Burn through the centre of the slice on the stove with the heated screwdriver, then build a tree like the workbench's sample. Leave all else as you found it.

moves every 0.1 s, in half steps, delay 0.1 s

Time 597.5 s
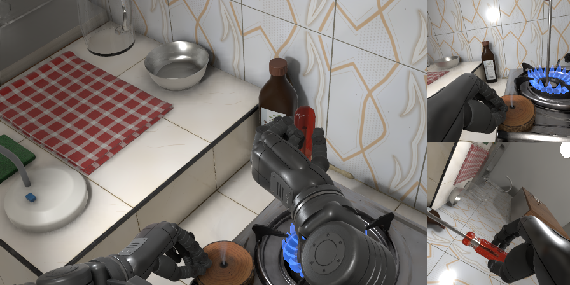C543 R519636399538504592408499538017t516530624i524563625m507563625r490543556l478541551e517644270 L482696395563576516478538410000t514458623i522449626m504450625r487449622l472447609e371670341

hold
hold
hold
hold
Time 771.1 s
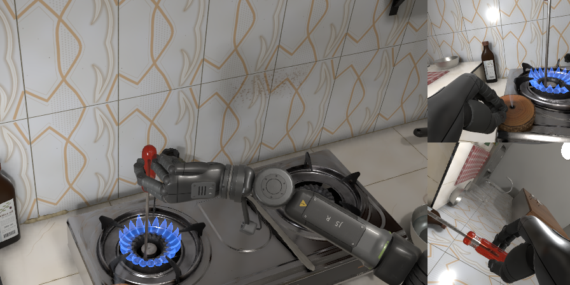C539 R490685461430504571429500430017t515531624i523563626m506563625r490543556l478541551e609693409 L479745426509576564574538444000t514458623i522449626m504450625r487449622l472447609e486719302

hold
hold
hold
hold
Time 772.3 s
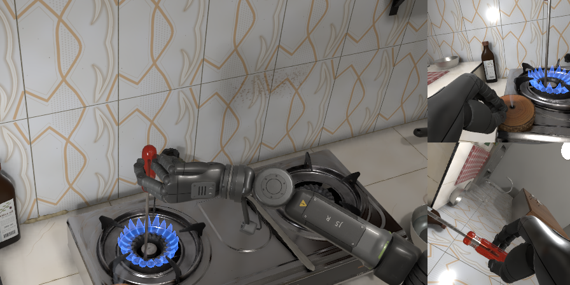C539 R490685461430504571429500430017t515531624i523563626m506563625r490543556l478541551e609693409 L479745426509576564574538444000t514458623i522449626m504450625r487449622l472447609e486719302

hold
hold
hold
hold
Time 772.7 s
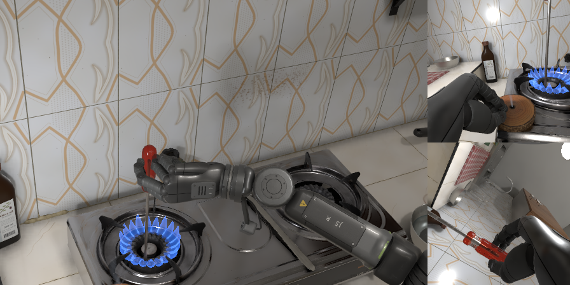C539 R490685461430504571429500430017t515531624i523563626m506563625r490543556l478541551e609693409 L479745426509576564574538444000t514458623i522449626m504450625r487449622l472447609e486719302

hold
hold
hold
hold
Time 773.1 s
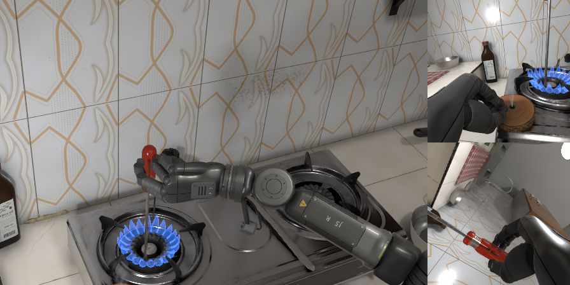C539 R490685461430504571429500430017t515531624i523563626m506563625r490543556l478541551e609693409 L479745426509576564574538444000t514458623i522449626m504450625r487449622l472447609e486719302

hold
hold
hold
hold
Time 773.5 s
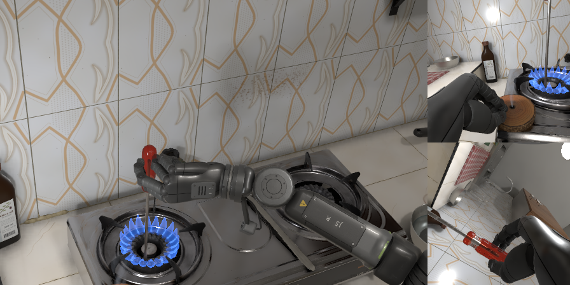C539 R490685461430504571429500430017t515531624i523563626m506563625r490543556l478541551e609693409 L479745426509576564574538444000t514458623i522449626m504450625r487449622l472447609e486719302

hold
hold
hold
hold
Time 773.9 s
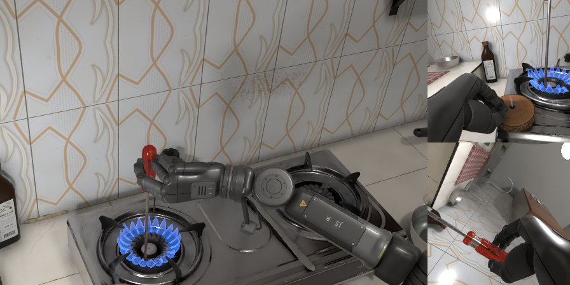C539 R490685461430504571429500430017t515531624i523563626m506563625r490543556l478541551e609693409 L479745426509576564574538444000t514458623i522449626m504450625r487449622l472447609e486719302

hold
hold
hold
hold
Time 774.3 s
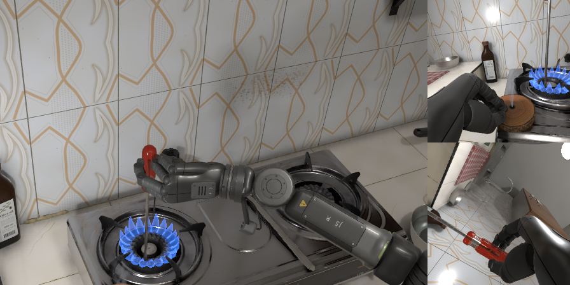C539 R490685461430504571429500430017t515531624i523563626m506563625r490543556l478541551e609693409 L479745426509576564574538444000t514458623i522449626m504450625r487449622l472447609e486719302

hold
hold
hold
hold
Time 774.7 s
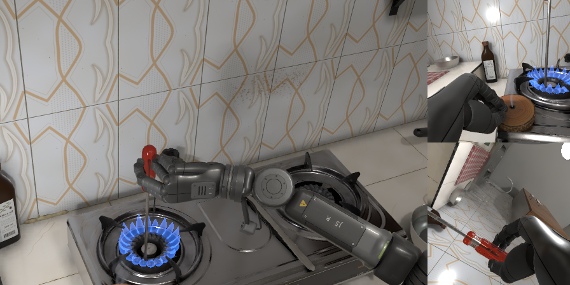C539 R490685461430504571429500430017t515531624i523563626m506563625r490543556l478541551e609693409 L479745426509576564574538444000t514458623i522449626m504450625r487449622l472447609e486719302

hold
hold
hold
hold
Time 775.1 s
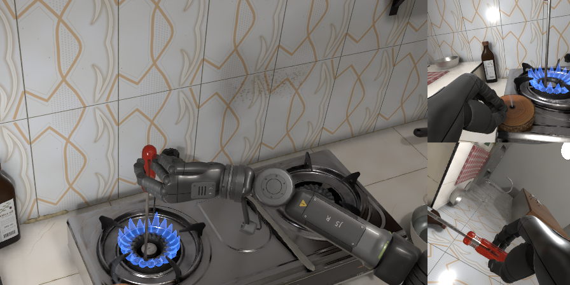C539 R490685461430504571429500430017t515531624i523563626m506563625r490543556l478541551e609693409 L479745426509576564574538444000t514458623i522449626m504450625r487449622l472447609e486719302

hold
hold
hold
hold
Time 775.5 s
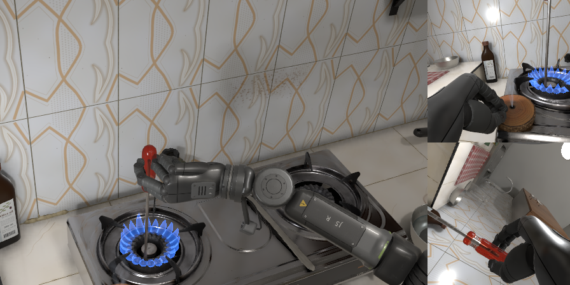C539 R490685461430504571429500430017t515531624i523563626m506563625r490543556l478541551e609693409 L479745426509576564574538444000t514458623i522449626m504450625r487449622l472447609e486719302

hold
hold
hold
hold
